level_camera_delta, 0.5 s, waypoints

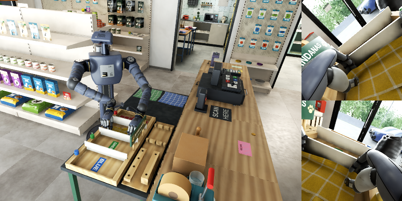R -250 883 1123, 18 86 -47, -31 -40 -86, 8, tips 15 31 124, 15 63 126, 6 44 74, -10 40 66, -21 39 59. L -92 885 1070, -12 91 -39, 30 41 86, 17, tips 15 -31 124, 24 -63 125, 6 -63 126, -10 -41 66, -22 -39 59. Base. Camera 929, 3 49 87, 100 -5 0

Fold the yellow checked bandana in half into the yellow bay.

R502499505500500500499i500500500m500500499r500500500l501500500 L501499504500500500501t500500500i500499500m500500499r500501500l500500500 B500500500
